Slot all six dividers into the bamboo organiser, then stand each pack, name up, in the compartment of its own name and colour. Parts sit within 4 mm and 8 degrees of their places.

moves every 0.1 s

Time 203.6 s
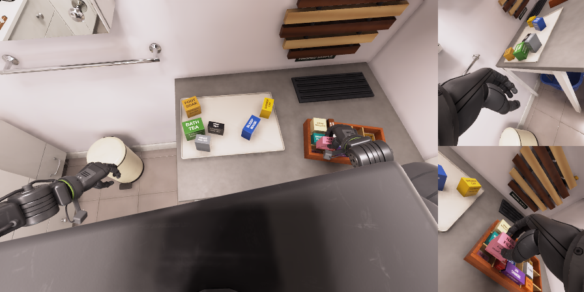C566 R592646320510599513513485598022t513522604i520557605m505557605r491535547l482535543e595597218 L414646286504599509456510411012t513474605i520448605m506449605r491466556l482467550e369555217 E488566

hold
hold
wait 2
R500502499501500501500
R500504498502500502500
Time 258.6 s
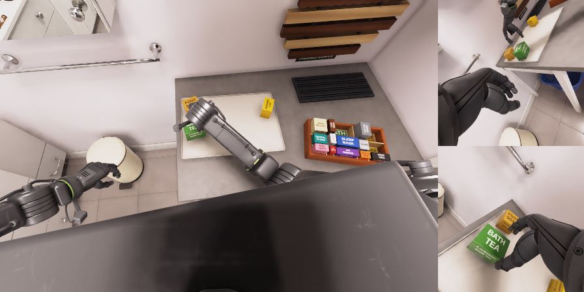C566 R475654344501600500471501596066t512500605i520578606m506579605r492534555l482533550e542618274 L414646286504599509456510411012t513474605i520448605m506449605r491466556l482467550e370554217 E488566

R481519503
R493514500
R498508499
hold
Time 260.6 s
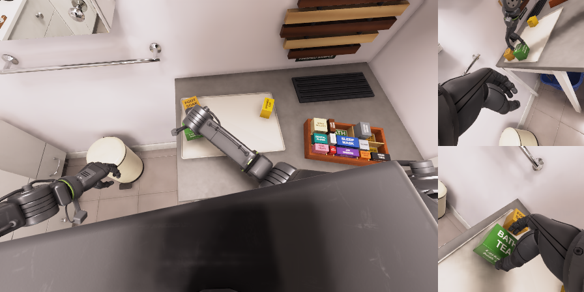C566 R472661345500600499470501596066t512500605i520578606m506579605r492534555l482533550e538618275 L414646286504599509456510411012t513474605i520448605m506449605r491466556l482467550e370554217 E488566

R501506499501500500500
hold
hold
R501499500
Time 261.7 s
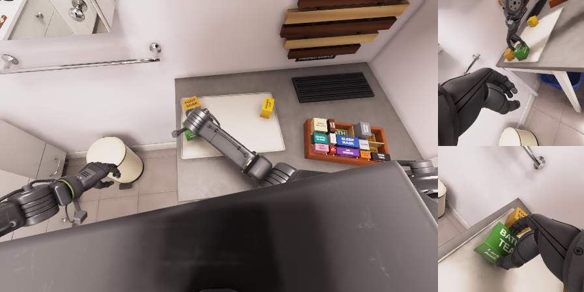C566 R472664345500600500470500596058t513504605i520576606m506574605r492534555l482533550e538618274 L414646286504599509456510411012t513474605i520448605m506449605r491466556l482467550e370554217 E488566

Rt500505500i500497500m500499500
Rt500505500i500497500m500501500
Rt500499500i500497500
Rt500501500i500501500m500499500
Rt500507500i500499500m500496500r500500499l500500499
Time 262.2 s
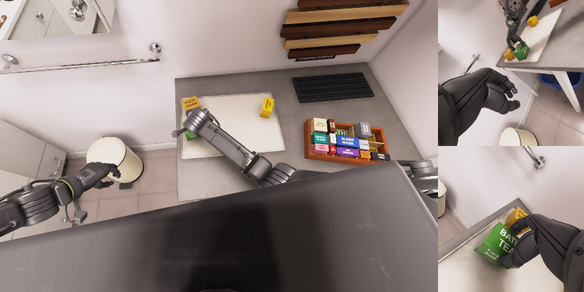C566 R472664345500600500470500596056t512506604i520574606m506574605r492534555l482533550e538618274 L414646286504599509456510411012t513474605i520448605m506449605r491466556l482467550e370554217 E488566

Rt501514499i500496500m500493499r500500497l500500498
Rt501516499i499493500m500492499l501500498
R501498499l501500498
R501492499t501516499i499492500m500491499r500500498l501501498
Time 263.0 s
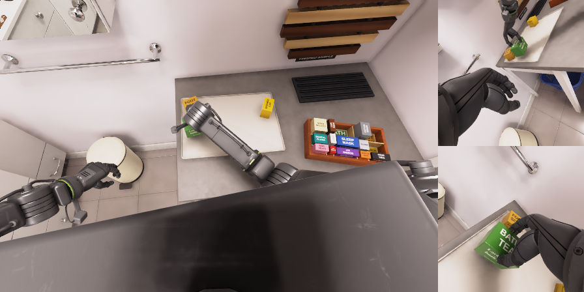C566 R474654344500600501471499596052t513508605i520573606m506573605r492534550l482533545e539618274 L414646286504599509456510411012t513474605i520448605m506449605r491466556l482467550e370554217 E488566

R541445498504503501500e531503497
R560451497507505501500e546504490
R574460496510506502500i500493500r500501498l500501499e557504482
R582474495513507502500e566502472
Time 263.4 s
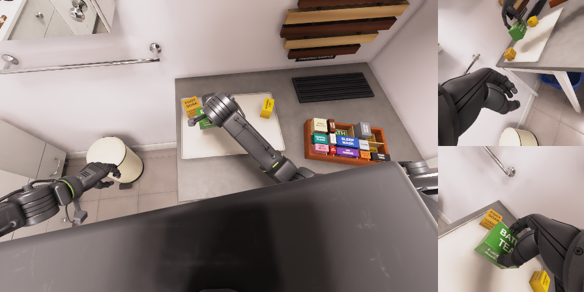C566 R491640344498600508476491597052t513508605i520573606m506573605r492534548l482534544e551619272 L414646286504599509456510411012t513474605i520448605m506449605r491466556l482467550e370555217 E488566

R585486494514507502500e570498465
R586495494514508501500
R586498494514508501500t500515498m499491499r499501499l500501499
R586499495512508501500
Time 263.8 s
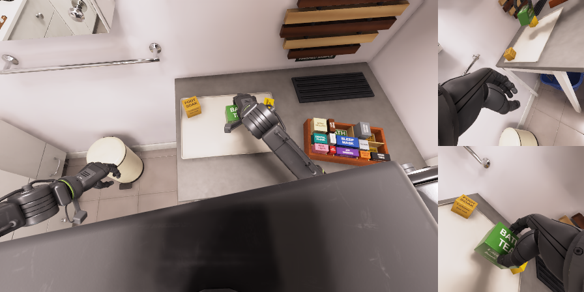C566 R514638344497598522484478596052t513508605i520573606m506573605r492535547l482535543e572618260 L414646286504599509456510411012t513474605i520448605m506449605r491466556l482467550e369555217 E488566

R585499495511507500500
R585500495508507499500
R585500496506507499500e553466468
R585499496503508499500e550463474
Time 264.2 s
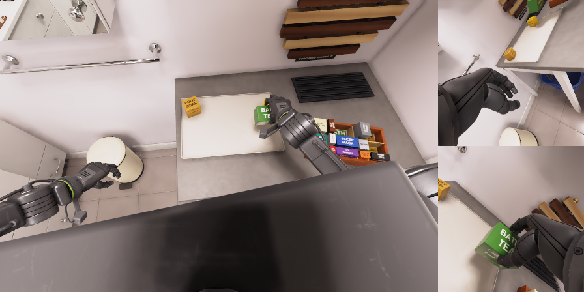C566 R544638343499595532492468594052t513508605i520573606m505573605r491535547l482536543e590610248 L414646286504599509456510411012t513474605i520448605m506449605r491466556l482467550e369555217 E488566

R585499497500508499500
R585499497497508498500
R585499498494507498500
R585498498491507498500
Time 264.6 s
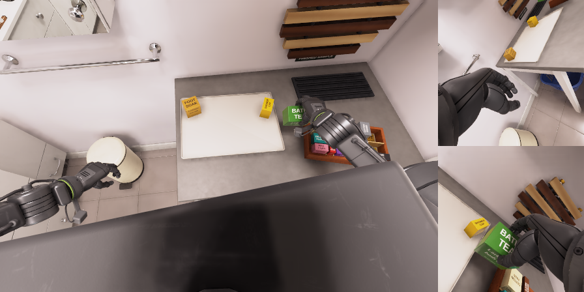C566 R571638342503596529499471596052t513508605i520573606m505573605r491535547l482536543e605596242 L414646286504599509456510411012t513474605i520448605m506449605r491466556l482467550e369554217 E488566

R585498498489508499500
R585498499488508499500e534446505
R584498499488508499500e529447510
R583498499489508499500e525448512
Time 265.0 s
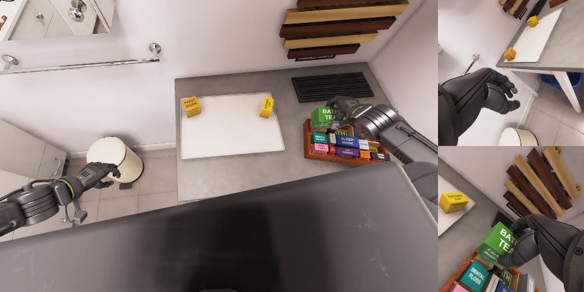C566 R597638341505599516506484598052t513508605i520573606m505573605r491535547l482536543e616580243 L414646286504599509456510411012t513474605i520448605m506449605r491466556l482467550e369555217 E488566

R579498499490507499500e517461511
R569499499492507500500e510476507
R556501499e503492503
R537505498497504499500e499503501
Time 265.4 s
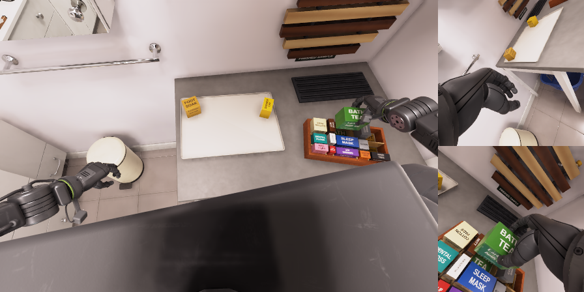C566 R618638341505600507513492599052t513508605i520573606m505573605r491535547l482536543e620570245 L414646286504599509456510411012t513474605i520448605m506449605r491466556l482467550e369555217 E488566

R521509497e497508500
R509508498e497508500
hold
R501501499
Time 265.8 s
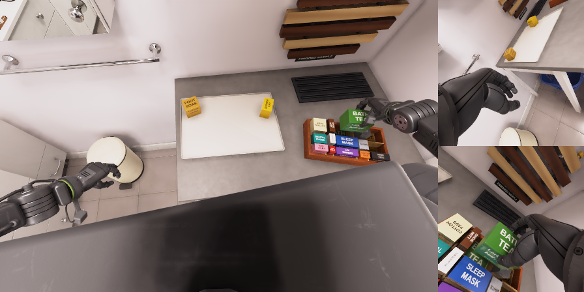C566 R622641341506600506514493599052t513508605i520573606m505573605r491535547l482536543e620572245 L414646286504599509456510411012t513474605i520448605m506449605r491466556l482467550e369555217 E488566

hold
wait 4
R499499499
R498499499
hold
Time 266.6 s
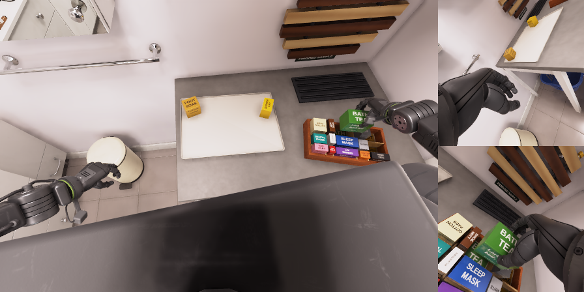C566 R622641341507600506514493599052t513508605i520573606m505573605r491535547l482536543e620572245 L414646286504599509456510411012t513474605i520448605m506449605r491466556l482467550e369555217 E488566

R498499499
hold
hold
hold
R499502499501499501500
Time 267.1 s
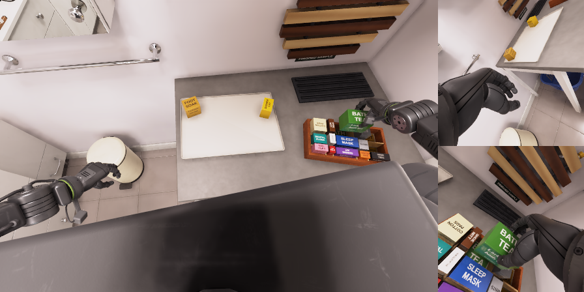C566 R622641341507600506514493599052t513508605i520573606m505573605r491535547l482536543e620572245 L414646286504599509456510411012t513474605i520448605m506449605r491466556l482467550e369555217 E488566

R499506499
R499513499
R499518500
R500522499
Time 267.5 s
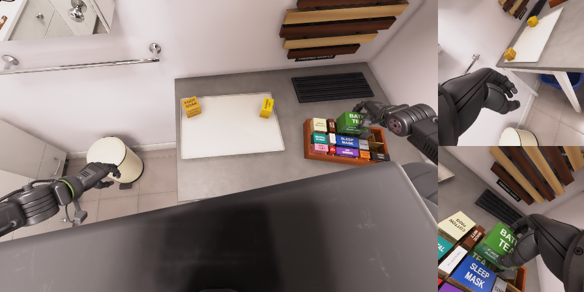C566 R621646341506600507514493599052t513508605i520573606m505573605r491535547l482536543e619574246 L414646286504599509456510411012t513474605i520448605m506449605r491466556l482467550e369555217 E488566

R500522499
R500519499
R499514499
R499508499
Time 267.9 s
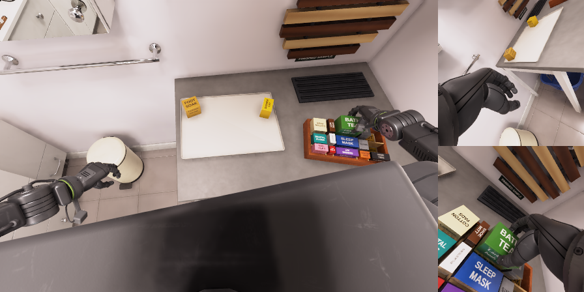C566 R621652341506600507513492599052t513508605i520573606m505573605r491535547l482536543e618577247 L414646286504599509456510411012t513474605i520448605m506449605r491466556l482467550e369555217 E488566

R500505499
R500502499
R499501498
R497500497
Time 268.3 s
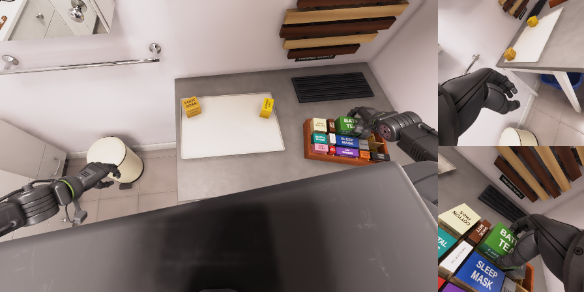C566 R621653341506600507513492599052t513508605i520573606m505573605r491535547l482536543e617578248 L414646286504599509456510411012t513474605i520448605m506449605r491466556l482467550e369555217 E488566

R496500496
R497501497
R498503498
R501509501497500503500t499516499m501492499r500501500
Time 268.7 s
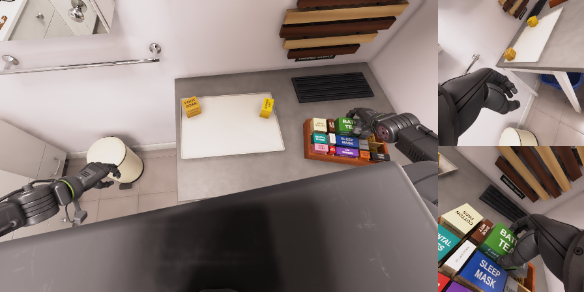C566 R620654340506600507514492599052t513508605i520573606m505573605r491535547l482536543e617579247 L414646286504599509456510411012t513474605i520448605m506449605r491466556l482467550e369555217 E488566

R504515504495500505500
R505517504494500505500
R505515503495500504500
hold
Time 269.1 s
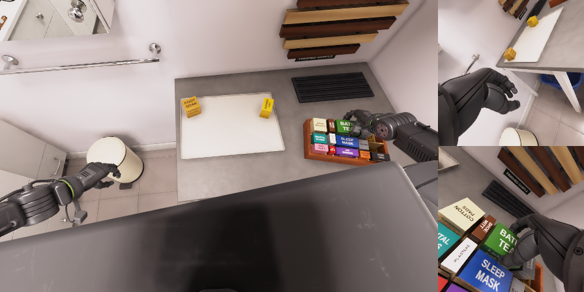C566 R621659341501600501514498599052t511508605i520573606m506573605r491536547l482536543e617577253 L414646286504599509456510411012t513474605i520448605m506449605r491466556l482467550e369555217 E488566

R502503500
R500500499t502516498m499491499
hold
hold
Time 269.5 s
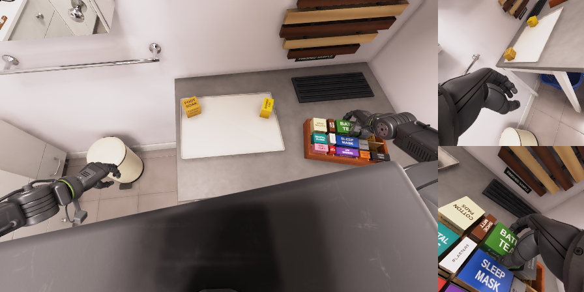C566 R622660342500600500514500599052t512508605i520573606m505573606r491536547l482536543e618577255 L414646286504599509456510411012t513474605i520448605m506449605r491466556l482467550e369555217 E488566

Rt501512499i499495500m500493499
R500498499t500504500i500498500m500498500
R500497499t499500500i500501500m500501500
R500495499t500499500i500501500m500501500
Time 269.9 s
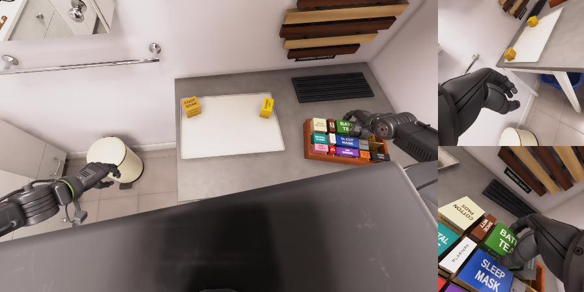C566 R622660341500600500514500599055t512507605i520574606m506574606r491536547l482536543e618577255 L414646286504599509456510411012t513474605i520448605m506449605r491466556l482467550e369555217 E488566

R499490499t500498500i500502500m500502500
R497484500t500497500i500503500m500502500
R488480502500498500500t500494500i500504500m500504500r500500501l500499501
R476479504500497500500r500498505l501498504
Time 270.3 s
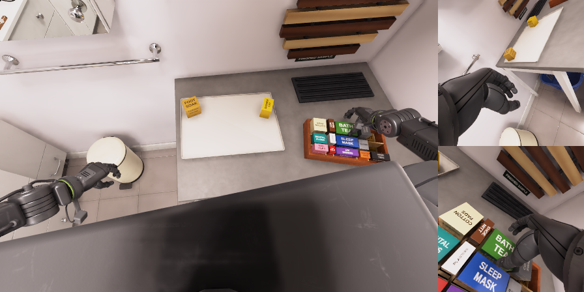C566 R620655342500600500513500599062t512503605i520578606m506577606r491536547l482535543e619575254 L414646286504599509456510411012t513474605i520448605m506449605r491466556l482467550e369555217 E488566

R457485507500495500500t501496500r500499504l501497504
R441491510500494500500r500499506l500499505
R429496514500493500500
R422498515500492500500r500499504
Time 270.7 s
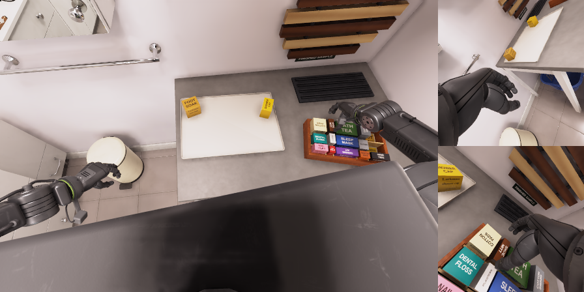C566 R602652345500600500507500600066t513500605i520578606m506578606r491534554l482533549e617579254 L414646286504599509456510411012t513474605i520448605m506449605r491466556l482467550e369555217 E488566

R418498517501491501500r500500502l501500501
R417498516501491501500r500500501
R416498516501491501500
R416498516500491500500l500500501
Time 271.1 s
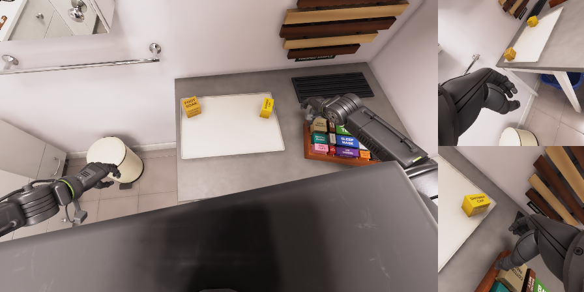C566 R577652350500600500497500600066t513500605i520578606m506578606r492534555l482533549e609591259 L414646286504599509456510411012t513474605i520448605m506449605r491466556l482467550e369555217 E488566

R416499516500491500500
R416499517500491500500
R416499516500491501500
R417498516500491501500
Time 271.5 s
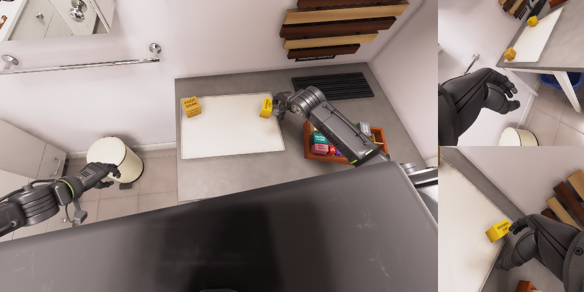C566 R550652356500600500488500599066t513500605i520578606m506578606r492534555l482533550e596602268 L414646286504599509456510411012t513474605i520448605m506449605r491466556l482467550e369555217 E488566

R417498516501491501500
R417498516501491501500
R417499516501491500500
R417498516500491500500
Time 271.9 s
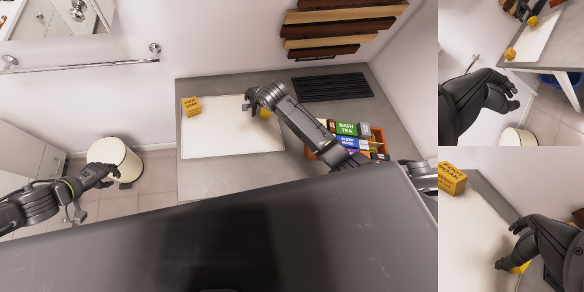C566 R528652360500600500480500598066t513500605i520578606m506578606r492534555l482533550e580609278 L414646286504599509456510411012t513474605i520448605m506449605r491466556l482467550e369555217 E488566

R417498516500491500500
R417498516500491500500
R417499515501491501500e439495532
R417499515501491501500
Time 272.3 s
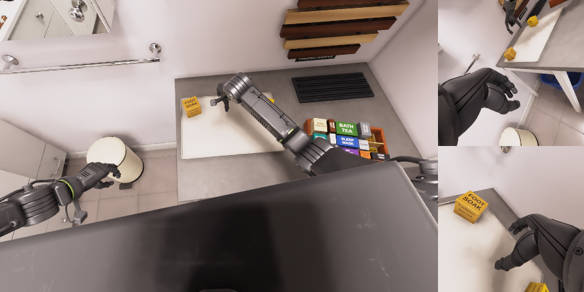C566 R498652366500600500469500595066t513500605i520578606m506578606r492534555l482533550e560611288 L414646286504599509456510411012t513474605i520448605m506449605r491466556l482467550e370555217 E488566

R419499515501491501500
R423501515500491500500
R434507513500493500500
R447515510500494501500
